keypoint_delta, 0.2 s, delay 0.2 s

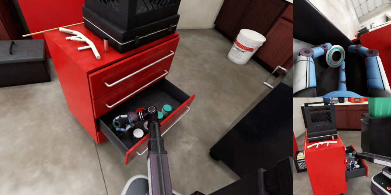R -59 906 575, -92 32 -21, -35 -47 81, 54, tips 0 -39 147, 22 13 144, -34 20 147. Camera 1371, 11 73 67, 99 -15 0

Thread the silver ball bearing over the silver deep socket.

R511501501503491498508509461t500514496i494497497m516486494
